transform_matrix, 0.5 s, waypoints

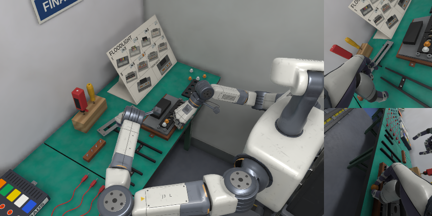R 492 -76 23, 26 -2 -97, 7 100 0, 4, tips 15 32 124, 16 58 126, 7 44 69, -9 40 61, -21 40 55. L 579 167 142, 0 0 -100, -91 42 0, 44, tips 15 -6 124, 15 -87 125, 6 -43 75, -10 -40 66, -21 -39 59. Base. Camera -15 653 1068, 45 -52 -72, -75 -66 0
right matrix: -0.964 0.070 0.256 0.492 0.066 0.998 -0.022 -0.076 -0.257 -0.004 -0.967 0.023; gripper: 0.004; thumb: 0.015 0.032 0.124; index: 0.016 0.058 0.126; middle: 0.007 0.044 0.069; ring: -0.009 0.040 0.061; little: -0.021 0.040 0.055
left matrix: -0.422 -0.907 -0.001 0.579 -0.907 0.422 -0.002 0.167 0.002 0.000 -1.000 0.142; gripper: 0.044; thumb: 0.015 -0.006 0.124; index: 0.015 -0.087 0.125; middle: 0.006 -0.043 0.075; ring: -0.010 -0.040 0.066; little: -0.021 -0.039 0.059
base: 0.000 0.000 0.000

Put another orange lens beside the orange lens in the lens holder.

right matrix: -0.957 0.142 0.253 0.494 0.137 0.990 -0.040 -0.076 -0.256 -0.004 -0.967 0.044; gripper: 0.000; thumb: 0.015 0.036 0.123; index: 0.017 0.053 0.124; middle: 0.006 0.044 0.067; ring: -0.010 0.041 0.060; little: -0.021 0.041 0.054
left thumb: 0.015 -0.007 0.124
